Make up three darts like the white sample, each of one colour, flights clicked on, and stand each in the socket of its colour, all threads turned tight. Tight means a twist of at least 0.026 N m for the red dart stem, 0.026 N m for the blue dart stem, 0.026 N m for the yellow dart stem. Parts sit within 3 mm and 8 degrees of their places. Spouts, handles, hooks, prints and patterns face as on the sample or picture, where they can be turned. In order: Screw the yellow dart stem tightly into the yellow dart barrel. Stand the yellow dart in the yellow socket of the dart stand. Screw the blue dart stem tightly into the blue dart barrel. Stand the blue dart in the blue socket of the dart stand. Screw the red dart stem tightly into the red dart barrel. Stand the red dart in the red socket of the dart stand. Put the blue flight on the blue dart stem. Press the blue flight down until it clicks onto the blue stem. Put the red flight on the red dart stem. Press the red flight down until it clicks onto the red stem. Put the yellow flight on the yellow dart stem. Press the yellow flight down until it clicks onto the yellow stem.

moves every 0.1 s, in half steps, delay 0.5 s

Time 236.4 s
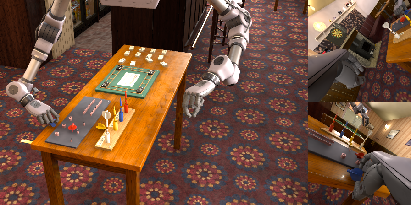C532 R388736580533594489579467448020t515522608i523570610m505543574r489540566l473537559e385645638 L539683525486590459586531541013t515467624i522439625m505440625r489460566l473462559e599623620

Rt500503500i500495500
Rt500504500i500495500
Rt500504500i500499500
Rt500504500i500501500
Rt500500499i500498499
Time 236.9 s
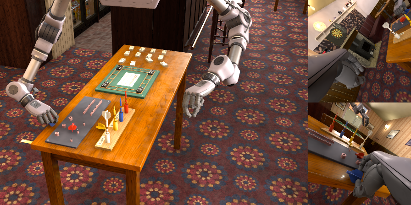C532 R388736580533594489579467448012t516525609i522563610m505543574r489540566l473537559e385645638 L539683525486590459586531541013t515467624i522439625m505440625r489460566l473462559e599623621

Rt500501499i499495498m500500499r500500499l500500499
Rt500503498i499493497m500500497r500500497l500500497
Rt501505498i500494497
Rt501506498i500495498m500500497r500500497
Rt501506499i500495499m500500497r500500497l500500498
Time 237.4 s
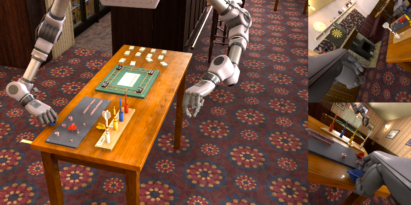C532 R388736580532594490579467448006t516530609i522560610m505543574r489540566l473537559e385645638 L539683525486590459586531541013t515467624i522439625m505440625r489460566l473462559e599623620

Rm500500497l500500498
Rt501506498m500500497r500500497l500500498
R500498500t501507498i500495498m500500497r500501497l500500498
R500496500m500500497l500501498
R500488500m500500497r500501498l500501498
